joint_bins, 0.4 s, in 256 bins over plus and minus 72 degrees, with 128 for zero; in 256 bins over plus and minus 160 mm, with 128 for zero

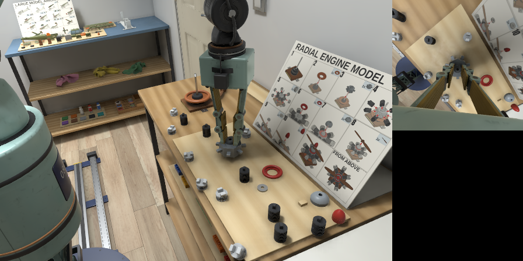R joints 10 39 129 0 11 -57, 604 -106 877, 0 0 -100, 73 -69 0, 25. Torso joints 165. Camera 293 -753 1353, 26 80 -53, 93 -36 -9

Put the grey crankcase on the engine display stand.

116 120 127 130 138 115 33 128
